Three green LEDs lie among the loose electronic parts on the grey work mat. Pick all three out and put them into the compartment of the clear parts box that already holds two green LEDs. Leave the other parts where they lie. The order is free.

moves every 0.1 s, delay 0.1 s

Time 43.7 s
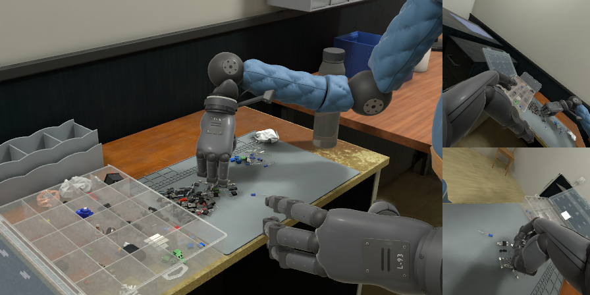C525 R496621468500600507477507403000t517540607i524551609m506544569r487541562e572585497 L525573367492533594600499509096t517513622i529394624m506393625r482393621e627582314

hold
hold
R500503501500496500500i500499499
R500507501499493501500t500499500i500502500m500500502r500499502
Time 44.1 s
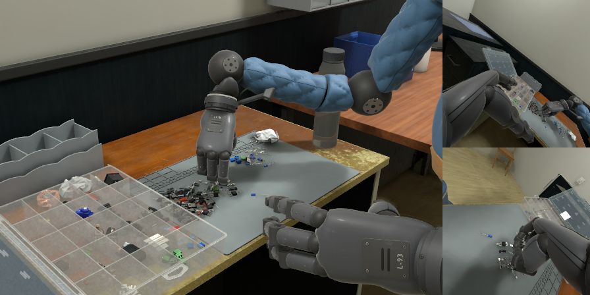C525 R497621468500600507477507403000t517540607i524551609m506544569r487541562e572585497 L525573367492533594600499509096t517513622i529394624m506393625r482393621e627582314

R500508500499494501500t500496500i500505500m500500505r500499504
R500507500500495500500t500495500i500505500m500500505r500499505
R500504500m500500504
hold
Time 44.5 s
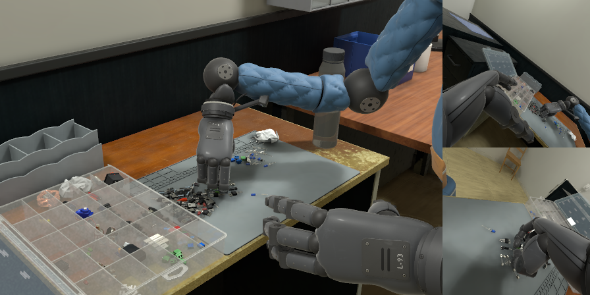C525 R496625468499600507486506401000t517536607i525556609m506544574r487540566e571584497 L525573367492533594600499509096t517513622i529394623m506393625r482393621e627582314

hold
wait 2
R501499500500499500500
R501500500
R501501500
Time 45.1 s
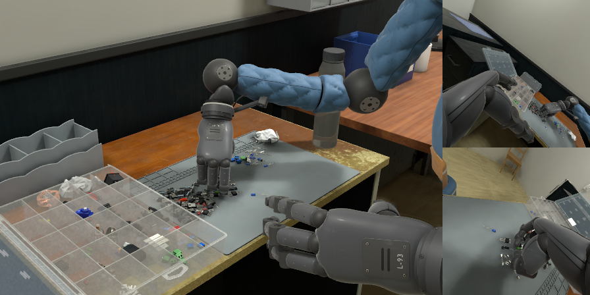C525 R496625468499600507486506401000t517535607i525557609m506544575r487540567e571584497 L525573367492533594600499509096t517513622i529394623m506393625r482393621e627582314

R501502500
R501503500
R501504500
R501503500
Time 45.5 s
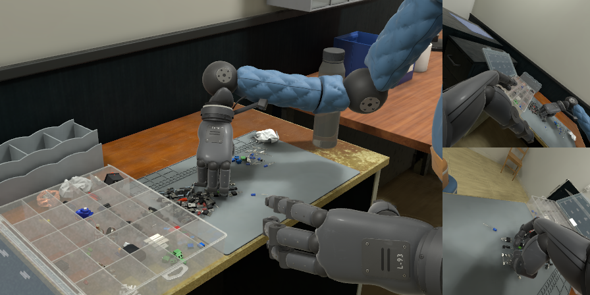C525 R496626468499600507487506401000t517535607i525557609m506544575r487540567e571584497 L525573367492533594600499509096t517513622i529394624m506393625r482393621e627582314

R501503500i500501501
R501499500t500500501
Ri500502502
hold
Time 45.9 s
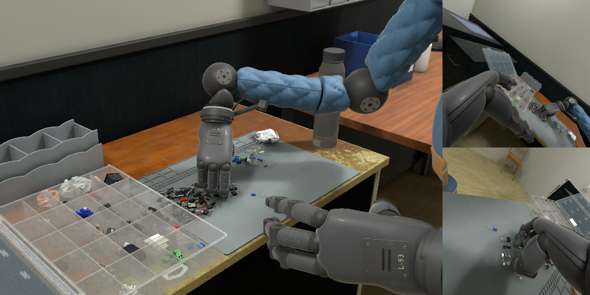C525 R496627468499600506487506401000t517535607i525556608m506544575r487540567e571584497 L525573367492533594600499509096t517513622i529394624m506393625r482393621e627582314

Ri500502502
hold
Ri500502502
Rt501504500i500497501
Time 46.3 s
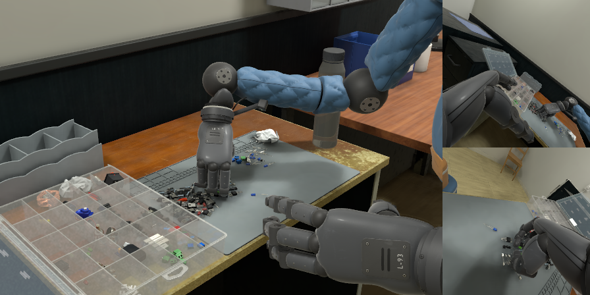C525 R496627468499600506487506401000t517535608i525556609m506544575r487540567e571584497 L525573367492533594600499509096t517513622i529394624m506393625r482393621e627582314

R501499501t500505500i499496501
Rt500505500i499495500
R500499502t500504500i500496500
R500499502t501502498i500497498m500500499r500500499
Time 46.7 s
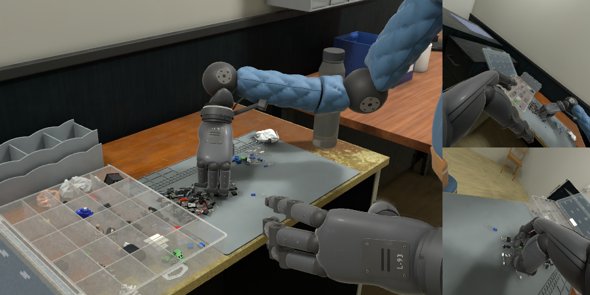C525 R496627468499600506487506401000t517540608i524552609m506544575r487540567e571584497 L525573367492533594600499509096t517513622i529394624m506393625r482393621e627582314

R500499502t501504497i500496497m500500497r500500497
Ri500496497
Rm500500497r500500497
R501498500i500497499m500500497r500500497
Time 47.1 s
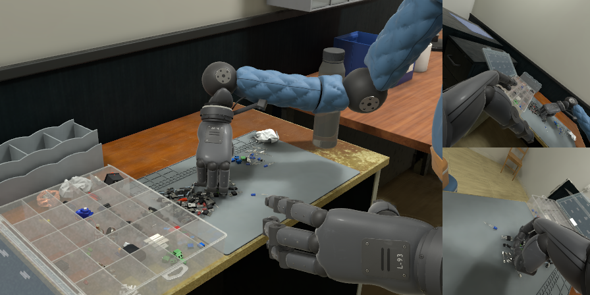C525 R496627468499600507487506401000t517541607i524551608m506544573r487540565e570584498 L525573367492533594600499509096t517513622i529394624m506393625r482393621e627582314

R501496500m500500497r500500497
R501493500t501503499m500500497r500500497
R501491500
R500489500m500500497r500501498
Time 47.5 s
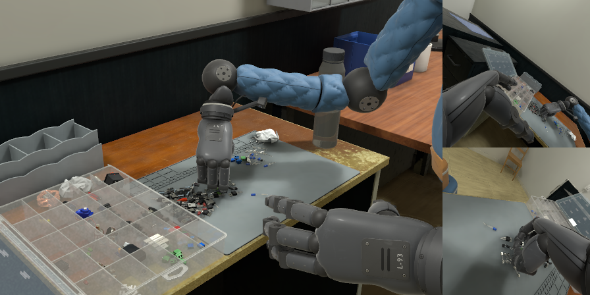C525 R496625468499600507487506401000t517541607i524550608m506544569r487540561e570583498 L525573367492533594600499509096t517513622i529394624m506393625r482393621e627582314

R500488500
R501488500
Rm500501498r500501498
hold
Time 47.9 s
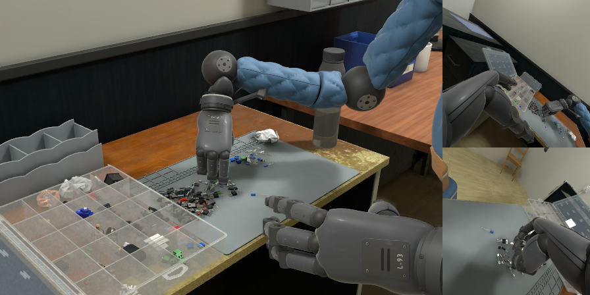C525 R496621469499600507487506401000t517541607i524550608m506544566r487541559e570583499 L525573367492533594600499509096t517513622i529394624m506393625r482393621e627582314

R501499500
hold
R500496499500501501500
R498489497500502504500
R494482493500504507500
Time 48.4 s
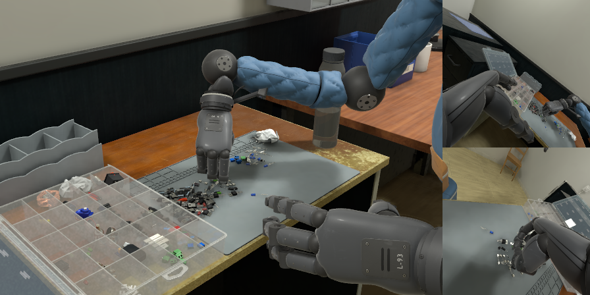C525 R496620468498600507486506401000t517541607i524550608m506545565r487542558e570583499 L525573367492533594600499509096t517513622i529394623m506393625r482393621e627582314

R490480489498507511500
R486481486497509514500
R484484484496510515500
R482487482495510515500
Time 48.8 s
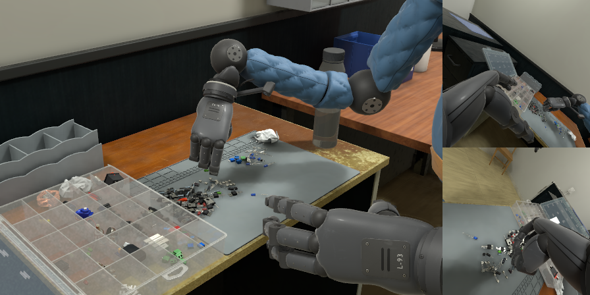C525 R490613464483598505476501403000t517541607i524550608m506545565r487542558e573585496 L525573367492533594600499509096t517513622i529394624m506393625r482393621e627582314

R481489481494510514500e508508478
R481491481493509514500e508508475
R480493480491509514500e507506482
R478494478490510513500e503502492
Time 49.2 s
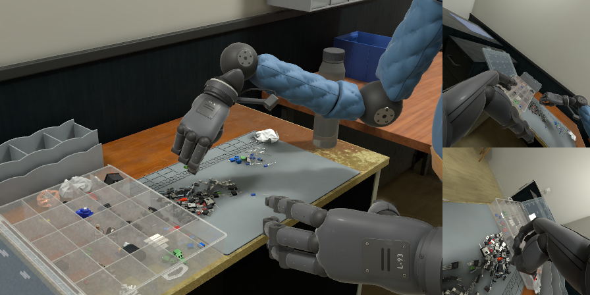C525 R481608455463593500463486408000t517541607i524550608m506545565r487542558e576588487 L525573367492533594600499509096t517513622i529394623m506393625r482393621e627582314

R475495476489511510500e497500496
R472496474489511506500e487497494
R469498471490511499500e475493493
R468499471491512492500e466489491
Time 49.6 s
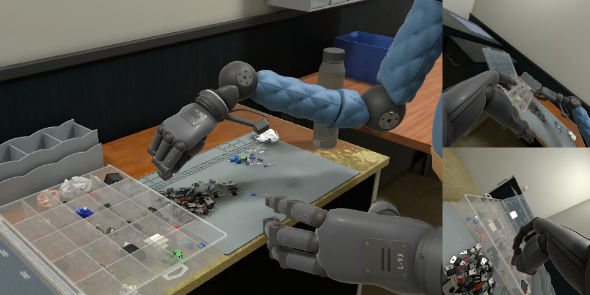C525 R469606445450586493452466419000t517541607i524550608m506545565r487542558e575588484 L525573367492533594600499509096t517513622i529394624m506393625r482393621e627582314

R470501474493511488500e462486488
R473501477496511486500e462483484
R475502479498510485500e462480481
R476503479499510485500e461477482
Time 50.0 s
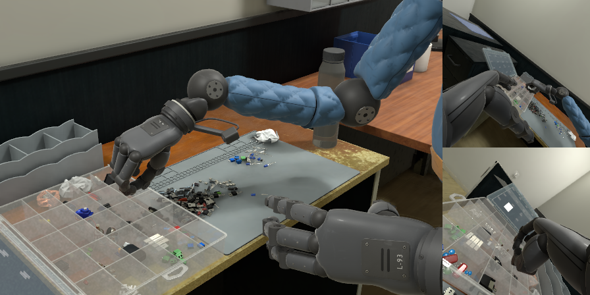C525 R456607433463593492434468432000t517541607i524550608m506545565r487542558e560583479 L525573367492533594600499509096t517513622i529394623m506393625r482393621e627582314

R477505479500510485500e461472483
R478506481501510485500e461467482
R480508483502510486500e464465477
R482510486503509488500e469463471
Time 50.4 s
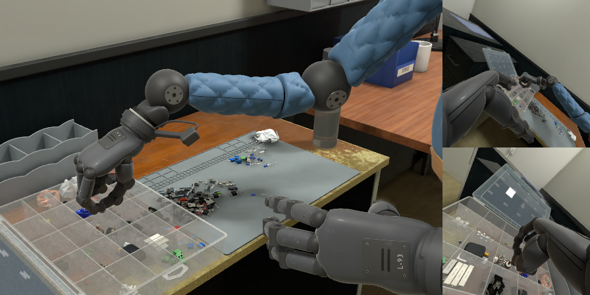C525 R446610423485599496419485444000t517541607i524550608m506545565r487542558e542571471 L525573367492533594600499509096t517513622i529394624m506393625r482393621e627582314

R487511488502507491500
R492511492501505495500
R498508497501502498500t500500499i500500499m500499502r500500502
Rt500495500i500505500m500499507r500499505
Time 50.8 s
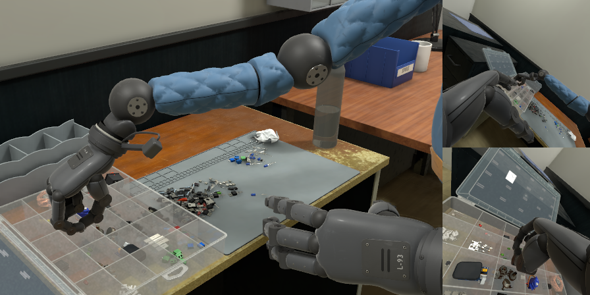C525 R440616418499600500412499453000t517542607i524550608m506545565r487542558e532557460 L525573367492533594600499509096t517513622i529394623m506393625r482393621e627582314

Rt500492501i501509501m500499509r500498507
Rt500492501i501509501r500498507
Rm500500504
Rt500498500i500502500
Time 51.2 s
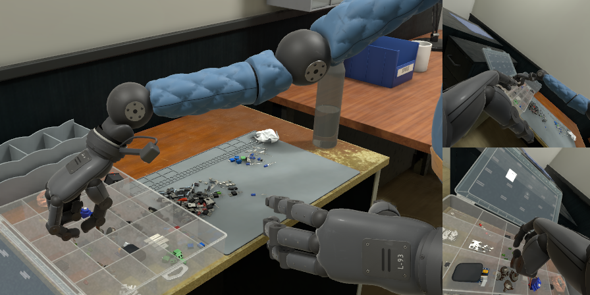C525 R440617418500600500412500453000t517536607i525556609m506543572r487540563e531556459 L525573367492533594600499509096t517513622i529394624m506393625r482393621e627582314

R501498500
Rr500501501
hold
hold
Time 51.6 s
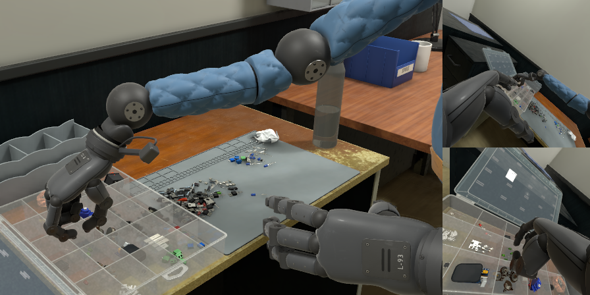C525 R440617418500600500412500453002t517533607i525560609m506543575r487540567e531555458 L525573367492533594600499509096t517513622i529394623m506393625r482393621e627582314

R502498501
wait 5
R503498501
hold
hold
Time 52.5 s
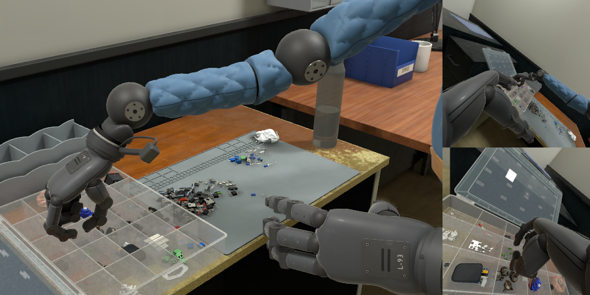C525 R440617418500600500412500453002t517533607i525560609m506543575r487541567e531556459 L525573367492533594600499509096t517513622i529394624m506393625r482393621e627582314

hold
R504489504499500502500t500494500i500506500
R508480507498500505500t500489501i501511500
R513478512498500508500t500484500i501516500
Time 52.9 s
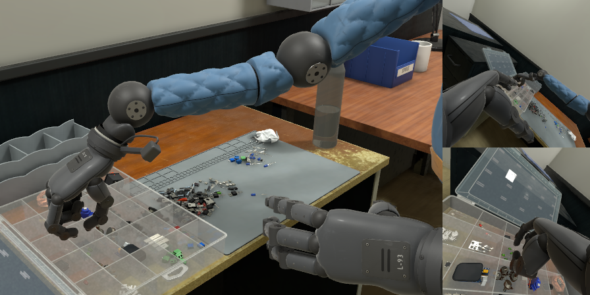C525 R440615418498600500412499453003t517532607i525560609m506543575r487541567e533558460 L525573367492533594600499509096t517513622i529394623m506393625r482393621e627582314

R517480514497500510500t500485503i501516503e522528530
R521481517496500511500t500489502
R525482521496500513500
R527482523496500514500
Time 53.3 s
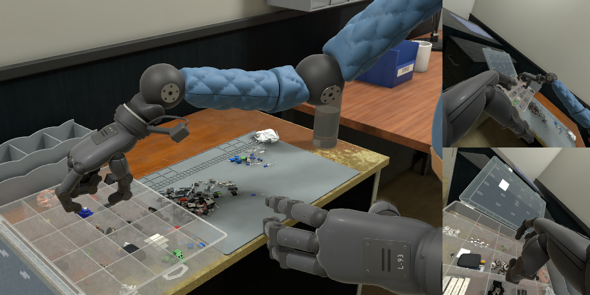C525 R446606424484599496413484453030t517515610i527579611m506543575r487541567e543571474 L525573367492533594600499509096t517513622i529394623m506393625r482393621e627582314

R526482521496500513500
R520485516497499510500
R510492508498499505500
hold
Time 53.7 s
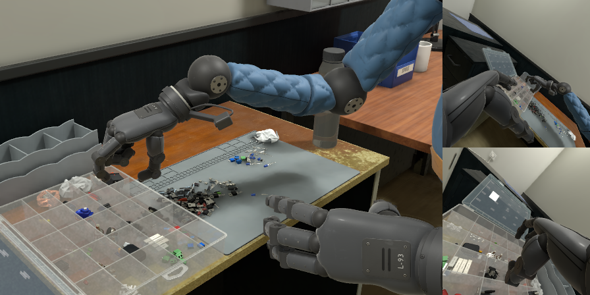C525 R456599433465593490418465454033t517513610i527580612m506543575r487541567e557580487 L525573367492533594600499509096t517513622i529394624m506393625r482393621e627582314

hold
R501499500
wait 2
R500500500
hold
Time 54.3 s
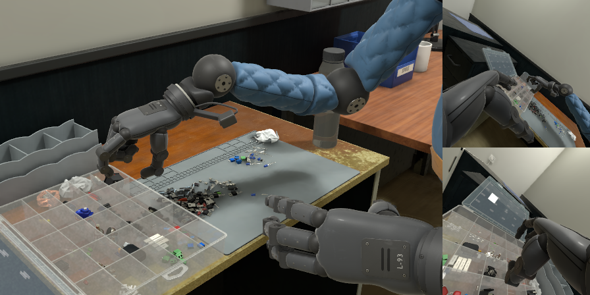C525 R457598433465593489419464455033t517513610i527580612m506543575r487541567e558580488 L525573367492533594600499509096t517513622i529394623m506393625r482393621e627582314

hold
hold
R501499501
R503501504502500499500
R507505511505498497500e502501500
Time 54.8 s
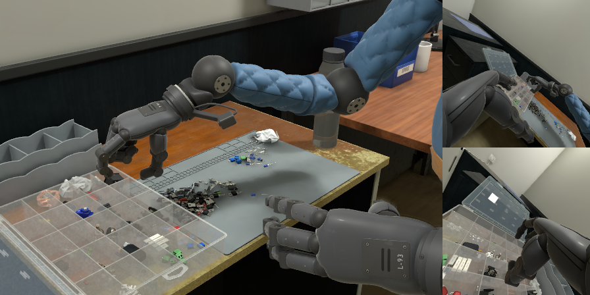C525 R456599434465593490419464454033t517513610i527580612m506543575r487541567e558580487 L525573367492533594600499509096t517513622i529394623m506393625r482393621e627582314

R512510518509496494500e504502501
R517514524512493492500e505502503
R523515530514490490500e506502505
R529516534515486488500e507502506
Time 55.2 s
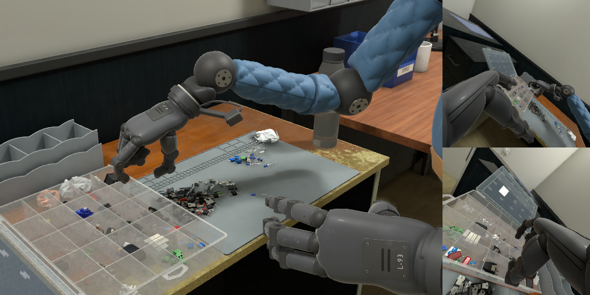C525 R463605443474597502420480444033t517513610i527580612m506543575r487541567e560581489 L525573367492533594600499509096t517513622i529394624m506393625r482393621e627582314

R533514535515483486500e507502506
R537512535514480486500e507502506
R538509534512478487500e507502507
R537505531509478488500e507502506
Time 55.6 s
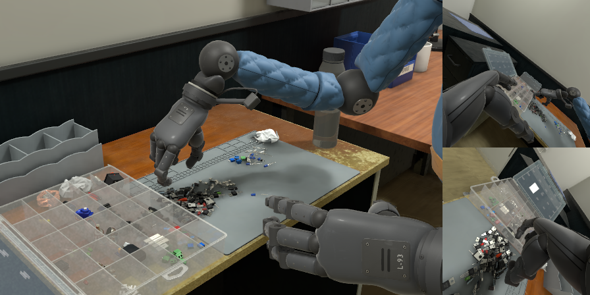C525 R478611459491598518438508422033t517513610i527580612m506543575r487541567e564583492 L525573367492533594600499509096t517513622i529394623m506393625r482393621e627582314

R534502527506479489500e506501505
R530500522505481491500e505500505
R523499517503485494500e503500504
R515499511502490496500e501500502
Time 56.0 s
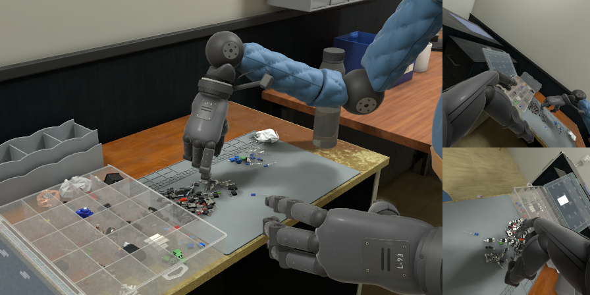C525 R492612470497597525466523409033t517513610i527580612m506543575r487541567e568583495 L525573367492533594600499509096t517513622i529394623m506393625r482393621e627582314

R507498505
R503498501500499499500
hold
hold
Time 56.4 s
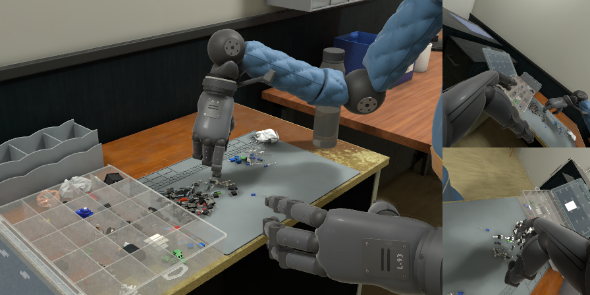C525 R495612472498597526473524407033t517513610i527580612m506543575r487541567e569584496 L525573367492533594600499509096t517513622i529394624m506393625r482393621e627582314

R500498500
hold
hold
R500498500
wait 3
R500501498498498501500t500506497i499494497
R500504496495496503500t500511497i499489497
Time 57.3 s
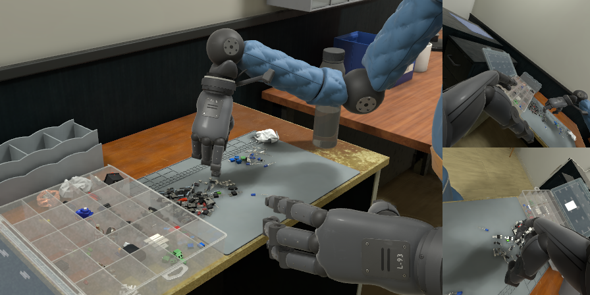C525 R494612472499597526472524407033t517513610i527580612m506543575r487541567e568583496 L525573367492533594600499509096t517513622i529394623m506393625r482393621e627582314

R500505495494495503500t500511498i499489498
R499505496495495503500t500511499i499490499
R499505496495496504500t500508500i499489500
R499505495494496504500i499488500
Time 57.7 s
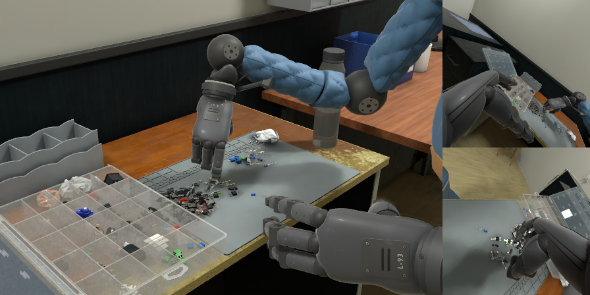C525 R493615470493598518478516404016t517524607i526569609m506543575r487541567e570584496 L525573367492533594600499509096t517513622i529394624m506393625r482393621e627582314

R499505495494495503500t500504500i499495500
R499505496494495503500t500505500i499495500
R500505496495495503500t500506500
R500505496495495503500t501496500i500497499r500500499
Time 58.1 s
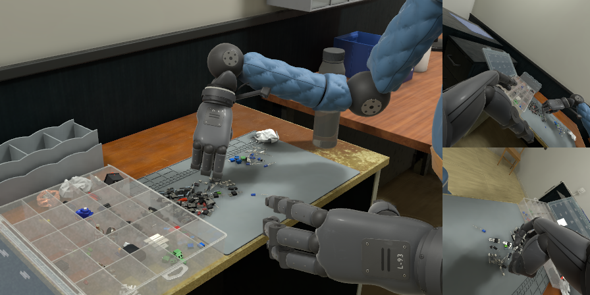C525 R492618467487599508485506401004t517531608i525559609m506543575r487541567e572585495 L525573367492533594600499509096t517513622i529394623m506393625r482393621e627582314

R499505496494495503500t501499499i500495498m500500497r500500497
R499506496494496503500t500502500i500499500m500501500r500499500
R500507497496497503500t499503500i500501500m500500501r500500501
R501508498498498502500t499504500i500502501m500500502
